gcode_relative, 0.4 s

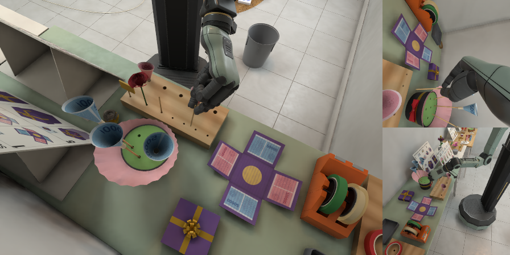R 665 162 946, 47 -49 -74, 79 61 10, 0, tips 20 45 148, 23 64 150, 8 53 81, -14 50 72. Camera 944 165 1369, -46 -2 -89, -11 99 4

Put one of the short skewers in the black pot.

G91 G1 X43.4 Y-22.4 Z28.3 A-9.0 B0.9 C5.3 S0.0
